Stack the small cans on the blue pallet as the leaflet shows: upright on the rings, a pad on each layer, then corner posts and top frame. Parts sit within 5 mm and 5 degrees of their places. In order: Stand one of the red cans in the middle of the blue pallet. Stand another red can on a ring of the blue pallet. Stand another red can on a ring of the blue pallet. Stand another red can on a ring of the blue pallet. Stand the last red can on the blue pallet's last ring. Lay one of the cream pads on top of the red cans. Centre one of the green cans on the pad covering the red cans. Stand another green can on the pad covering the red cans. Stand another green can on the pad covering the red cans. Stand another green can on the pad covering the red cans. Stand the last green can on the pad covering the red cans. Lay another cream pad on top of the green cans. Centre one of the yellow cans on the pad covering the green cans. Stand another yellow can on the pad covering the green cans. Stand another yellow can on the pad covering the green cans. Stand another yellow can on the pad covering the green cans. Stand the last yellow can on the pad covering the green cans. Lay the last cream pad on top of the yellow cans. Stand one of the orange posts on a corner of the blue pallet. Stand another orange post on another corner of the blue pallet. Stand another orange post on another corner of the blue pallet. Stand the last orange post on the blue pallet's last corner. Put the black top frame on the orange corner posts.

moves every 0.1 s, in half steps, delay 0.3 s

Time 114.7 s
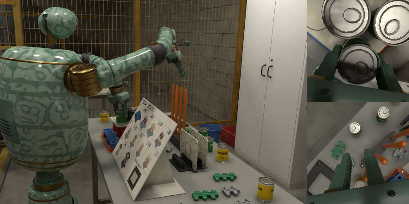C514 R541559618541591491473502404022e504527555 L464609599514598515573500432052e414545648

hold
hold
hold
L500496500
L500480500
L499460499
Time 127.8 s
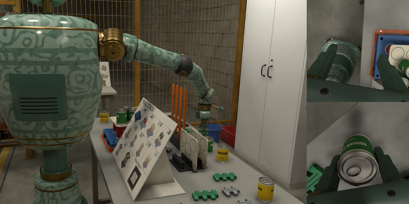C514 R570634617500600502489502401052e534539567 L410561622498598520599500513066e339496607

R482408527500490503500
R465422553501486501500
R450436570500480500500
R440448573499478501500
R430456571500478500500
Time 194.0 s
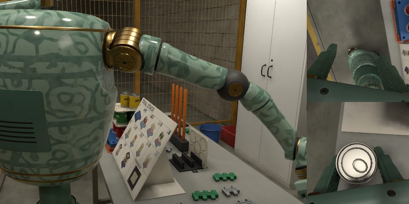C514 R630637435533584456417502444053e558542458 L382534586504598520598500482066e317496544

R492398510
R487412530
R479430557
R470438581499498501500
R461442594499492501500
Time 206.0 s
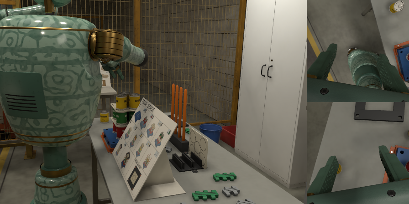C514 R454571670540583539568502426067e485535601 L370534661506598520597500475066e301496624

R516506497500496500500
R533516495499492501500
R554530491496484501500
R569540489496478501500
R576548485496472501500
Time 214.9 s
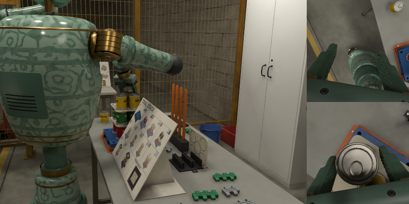C514 R473589629519591537588501453067e524540570 L370534661506598520597500475066e301496624

R500428503499490501500 L543564523504504499500
R499434501499476501500 L547576525506506497500
R496450498500460500500 L550580525509508495500
R496462498500454500500 L551584527512510495500
R499472499500452500500 L551584527513512494500
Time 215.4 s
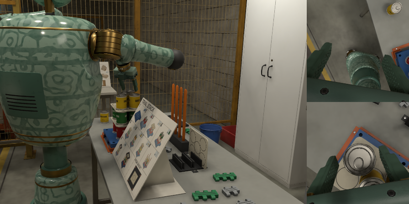C514 R473578629517591538590501457067e525533571 L376543665506598520596500473082e306501628

R507492505500452500500 L550582525513512494500
R514508509500452500500 L550582525513512494500
R521514511501450501500 L553582525513512494500
R525514513501450501500 L554582527513512494500
R530512513500454500500 L552580528513512494500
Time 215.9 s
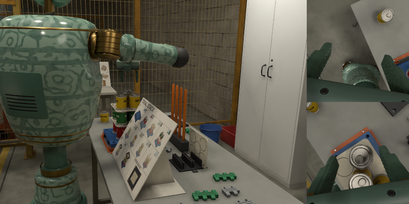C514 R472569630500591542600501498067e529532564 L390567672513595528593498464082e314516635

R536510516500458500500 L552580528515512492500e539550505
R553506525500472500500 L552580528515512492500
R571498533 L554580527513512494500
R564496529 L554578527512512495500
R544494519 L555578528512510495500
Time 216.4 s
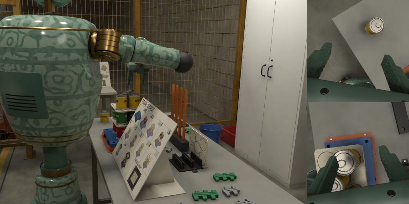C514 R480572634482591538591501542067e532536555 L405590679522591536589497454082e325531637

R522496510 L551574527512510495500
L546568524512508495500
L533554516509506495500
R499498499 L517536507506504497500
L506520503
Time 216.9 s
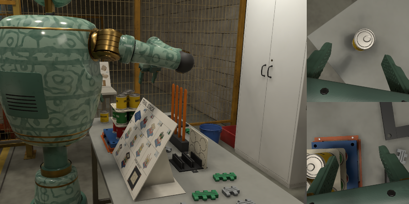C514 R494571641480591537589501546067e533535554 L420612687530586542583499445082e340545636

hold
hold
hold
L508508509
L517518519
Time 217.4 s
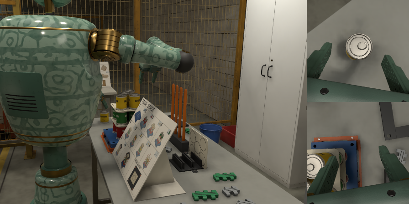C514 R494571641480591538589501545067e533535554 L425621690533583545582499442082e347550634

L524530521
L523538520
L512538511
L503534503
L499534501
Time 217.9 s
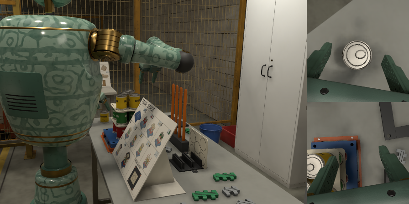C514 R494571641480591538589501545067e533535554 L429626694533583545582499442082e354552633

L500530500
L499524499
L499516499
L500506500
hold
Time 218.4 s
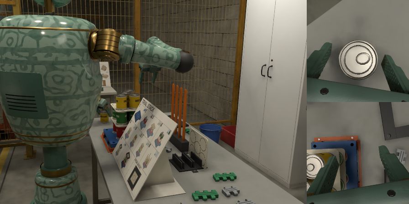C514 R494571641480591538589501545067e533535554 L430636695533583545582499442082e363557628

hold
hold
L499500499500500500460
L499500499500500500460
L500498500500500500470
L500498500
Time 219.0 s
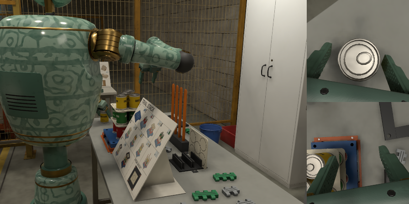C514 R494571641480591538589501545067e533535554 L430637695533583545582499442082e364558627

L500488500
L500472500
L500448500
L499422499
L502408496500504500500
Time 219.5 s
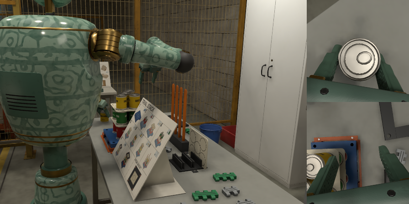C514 R494571641480591538589501545067e533535554 L430636695533583545582499442052e364557628

L503404494500506500500
L510412478500512500500e465452524
L521422454500520500500
L527434435499526501500
L531442421497530500500
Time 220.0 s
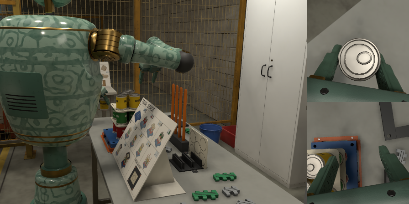C514 R494571641480591538589501545067e533535554 L431614694534583545580500440052e353548634

L534446415499534499500
L536448414500536500500
L536448414499536501500
L536450411497538500500
L536448411499538499500
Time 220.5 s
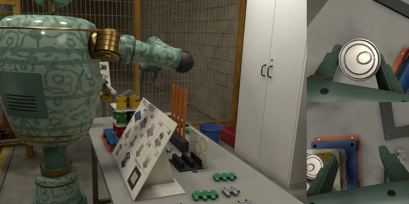C514 R494571641480591538589501545067e533535554 L439597674545583534560500420052e345539638

L534448413500538500500
L533448411500536500500
L533446411499536499500
L533444414499536501500
L533442414499534501500
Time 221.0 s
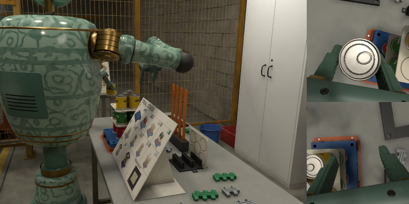C514 R494571641480591538589501545067e533535554 L448583650553583516529500404052e346533639

L530444417499530499500
L526450425499526499500
L521464440500520500500
L513484461500512500500
L507496481
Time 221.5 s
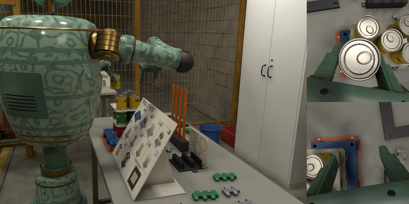C514 R494571641480591538589501545067e533535554 L456569628556583499499499400052e353525640

L502498493
hold
L499498499
hold
hold
L499514499
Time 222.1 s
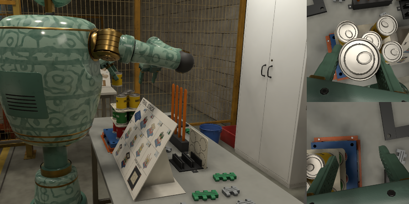C514 R494571641480591538589501545067e533535554 L459565620556583494491499400052e358522640

L499530499
L499546499
L497558500
L499556501
L500546500
L499538499
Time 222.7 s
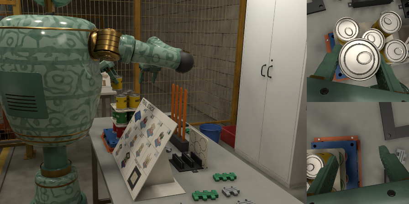C514 R494571641480591538589501545067e533535554 L459572620555583494491499400052e358527639

L497534497
L499530499
L499528499
L499520499
L499514499
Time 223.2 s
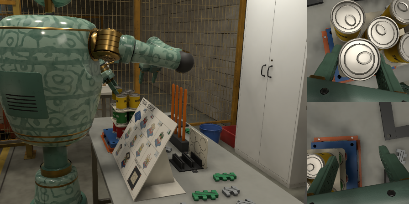C514 R494571641480591538589501545067e533535554 L459585620556583494491499400052e357536638

L500506500
hold
hold
L500498500
hold
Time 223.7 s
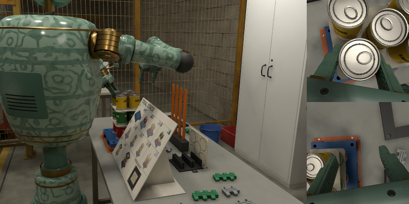C514 R494571640480591538589501545067e533535554 L459590620556583494491499400052e357539637

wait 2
L499500499500500500514
hold
L500498500
L500486500
L499468499
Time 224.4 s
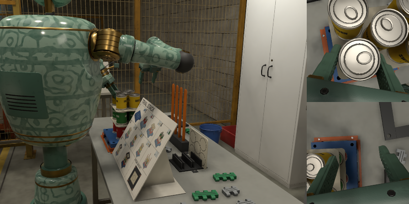C514 R494571641480591538589501545067e533535554 L459590620556583494491499400067e357539637

L499446499
L499428499
L499434499
L500454497
L501474499
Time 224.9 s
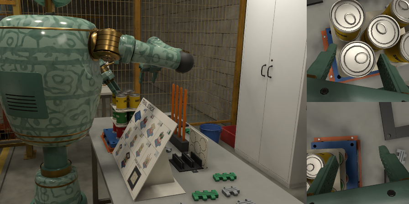C514 R494571641480591538589501545067e533535554 L459583620556583495491499400066e357534638

hold
hold
hold
R500496500 L499496499
R500484500e497492500 L499486499e499490499
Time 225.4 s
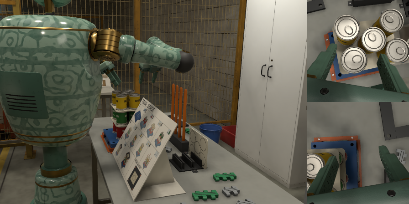C514 R494571641480591538589501545067e533535554 L459572620556583494491499400066e358527639

R499468499e496478498 L500470500e499474496
R499458499e496466498 L499456499e499462496
R499448499e496462501 L499448499e499456496
R499448499e497462500 L499450501e499456496
R500460500e496464498 L500458500e499462496
R500460500e496464498 L499460499e499464496
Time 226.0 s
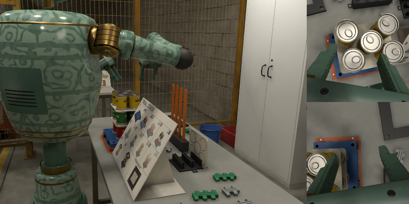C514 R494565641480590538589501545067e532531554 L459566620556583494491499400066e357522639

R500458500e496462498 L500458500e499462496
R499466499e497464497 L500466500e499466496
R499482499e497478497 L499482499e499480496
hold
hold
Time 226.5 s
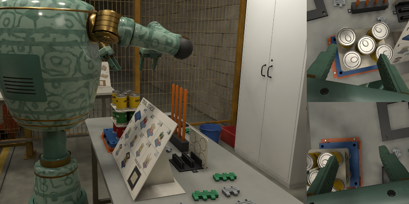C514 R494552641480590538589501545067e531520554 L459553620556583494491499400066e357510637

hold
R500496500
hold
B496501501
B485504503
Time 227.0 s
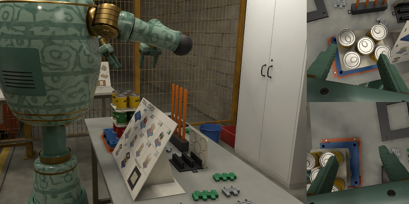C514 R494550641480591537589501545067e530517554 L459551620556583494491499400066e357508637

B471508505
B458511507
B451513508
B451513508
B456512507
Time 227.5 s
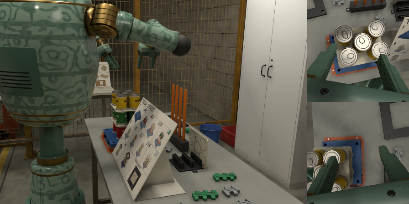C514 R490551637479591537589501546067e527517549 L455552616555583494492498400066e352508631

B466509506
B481505504
hold
hold
hold
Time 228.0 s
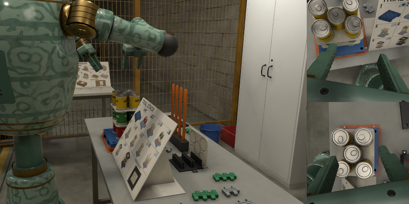C514 R474550616479590537587500549067e513517531 L439551594556583497495499400066e337508608

hold
hold
hold
hold
hold
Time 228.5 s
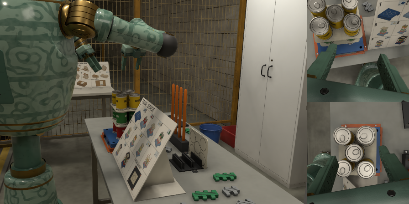C514 R473550616479591537587501549067e513517530 L439551594556583496495499400066e336508606

hold
hold
R508502488500508503466 L493490507500496500500
R520506477497518506500 L485480522500490500500
R531514466495530510500 L477470537500482500500
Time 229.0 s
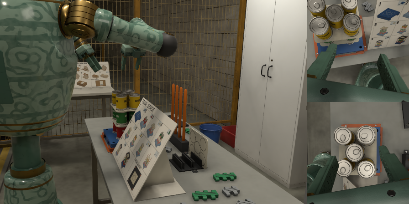C514 R473550616479591537587501549067e513517530 L439551594556583497495499400066e336508606

R538520458495540512500 L469462549500472500500
R538522455494544514500 L460456557500466500500
R536522457492544515500 L459454562500464500500
R536522459494546514500 L462458559500468500500
R537522461494546514500 L468464551500474500500
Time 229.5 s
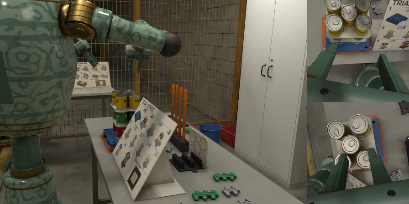C514 R480553609481590539596508528033e516516521 L434545602556583504509499400066e331503607

R537522461493546517500 L476472536501482501500
R535522461493546517500 L483482520501488501500
R533522462494546514500 L494492508
R533520465494546514500 L499498501
R531520466492546515500
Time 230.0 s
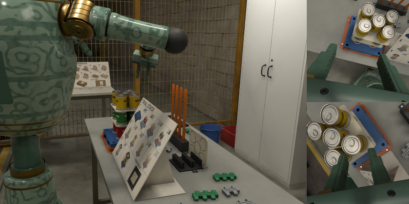C514 R490560598484590541596524484033e520512506 L424535616552583519536499407066e323495608

R530522465492546515500
R532522463494546514500
R530520465494544514500
R530520465494546514500
R530520465494546514500
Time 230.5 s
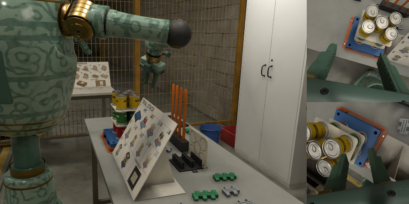C514 R499566588489591540574535443033e521506496 L423534617552583521538499407066e322494608

R529520466492546515500
R530520468492546515500
R530522465494546514500
R530522465494544514500
R529522466494544514500
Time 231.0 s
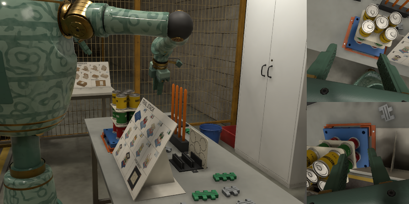C514 R508572578493592538536538415033e521500489 L423534617552583521538499407066e322494608

R529520466494546514500
R530522465492546515500
R530522465493546517500
R529524463494546514500
R532524463494546514500
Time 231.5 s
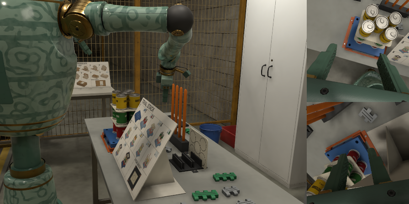C514 R517578569496594535491534407033e520496484 L423534617552583521538499407066e322494608

R532524463494546514500
R530524462494546514500
R532526461492546515500
R532528461492544515500
R533530459494546514500
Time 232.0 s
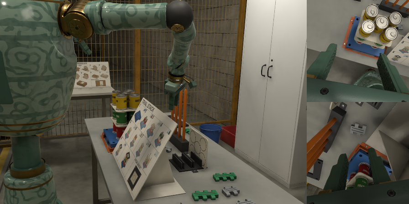C514 R525585559496595531446524419033e520493482 L423534617552583521538500407066e322494608

R535532458494546514500
R533534459494542514500
R530534465495538512500
R521532476497528508500
R511524488498516504500
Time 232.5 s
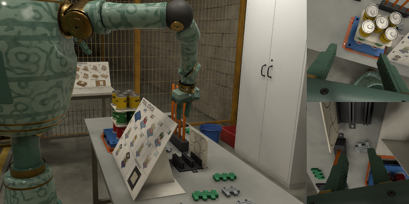C514 R535594548495596526414509450033e520493482 L423534617552583521538500407066e322494608

R502512493
R500502497
R500500500499500499500
hold
hold
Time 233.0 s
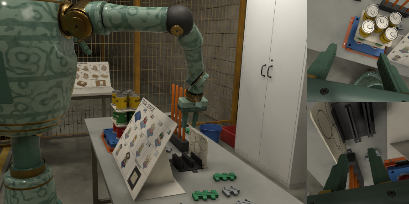C514 R540601543493596525404501471033e520497483 L423534617551583521538500407066e322494608

hold
R499498499
R507500505
R521504514
R537510526
R552520534
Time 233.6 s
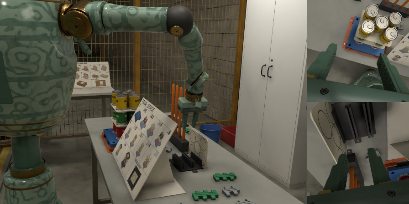C514 R540601543494597525404501471033e520497483 L423534617551583521538500407066e322494608

R547530531
R527538518499500501500
R512540511
R503538503
R501532499
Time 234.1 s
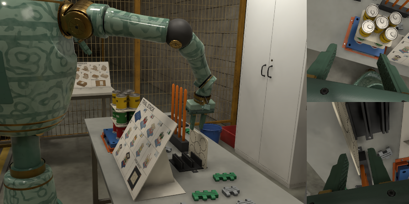C514 R550606549493597525404500471033e520508490 L423534617551583521538500407066e322494608

R501522499
R500514500
hold
hold
hold
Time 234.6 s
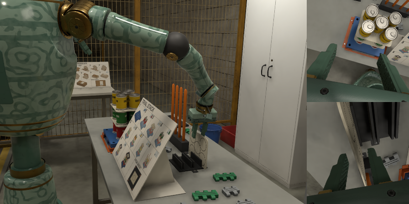C514 R552615551492597524404500471033e519517495 L423534617551583521538500407066e322494608

R500498497501500499468
hold
hold
hold
R499490501
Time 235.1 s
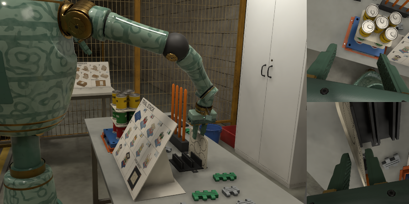C514 R552616551493597525404501471009e519517495 L423534617551583521538500407066e322494608

R499470501
R499444499499500499500
R499420499499498499500
R491408505498488491500
R479406516497478479500
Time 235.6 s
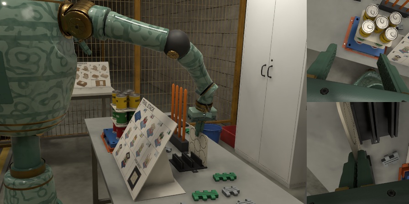C514 R552612551494597524404501471002e519515493 L423534617551583521538500407066e322494608

R465410527497472470500
R453420537497468467500
R444430545500468467500
R437438549505468466500
R432444550507470466500
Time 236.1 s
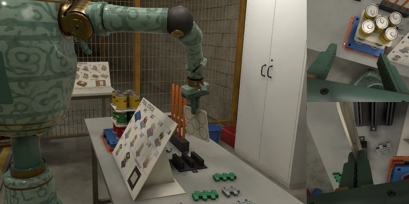C514 R546587555508597522413517455002e520497485 L423534617551583521538500407066e322494608

R428450554510472469500
R425454557513474470500
R422458557516476470500
R421462558520480471500
R418466558523484471500
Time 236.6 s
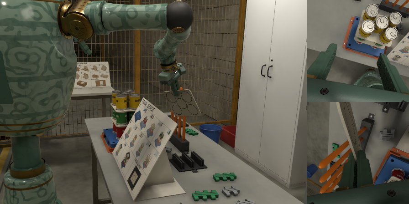C514 R527571569530589533439545435002e520494484 L423534617551583521538500407066e322494608

R416470557524488473500e501564555
R415474558525490474500
R415476558528494475500
R414480556530500476500
R412486555531506477500
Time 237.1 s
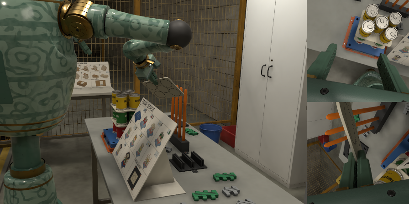C514 R504561584546570556465571439002e521507494 L423534617551583521538500407066e323494608

R412492552532510479500
R413500549531514477500
R413510547531518477500
R416522541529522479500e386584568
R420536537528524480500
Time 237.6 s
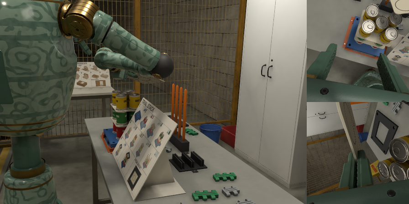C514 R481556600560539569481592465002e509536517 L423534617551583521538500407066e323494608

R432552529526524482500
R449568519522524483500
R470566508516518488500
R490552501509510495500
R500534497503506497500
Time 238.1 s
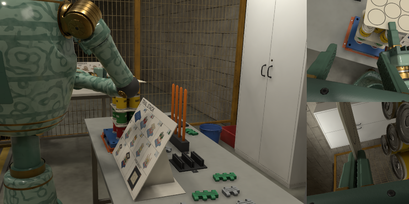C514 R460565610580507559495600495002e477558534 L423534617551583521538500407066e323494608

hold
hold
hold
hold
R503510500499502501500
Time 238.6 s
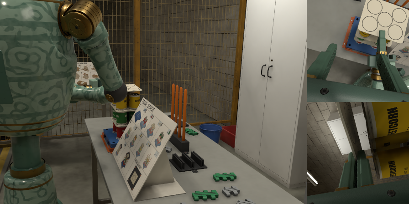C514 R457575611585499553499600502002e465563535 L423534617551583521538500407066e322494608

R506520500
R503522500
R500518500
R499514499
R500510497
hold
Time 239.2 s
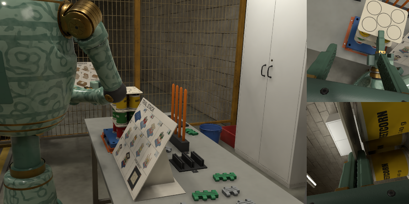C514 R458578611585500552499600501002e464563535 L423534617551583521538499407066e322494608

hold
R500502500499500501520
hold
R500502500500500500500
hold
